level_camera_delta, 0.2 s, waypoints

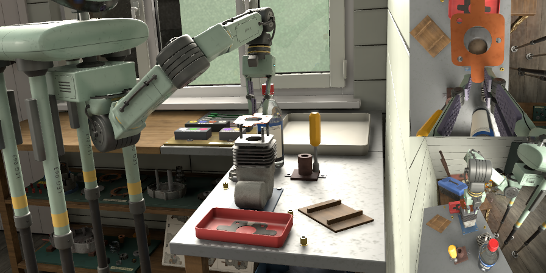R 128 296 1350, -8 97 -23, -95 0 32, 22. Base. Camera 536, -2 26 97, 100 8 0

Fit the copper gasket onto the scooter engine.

R500504500500500500491 B500500500
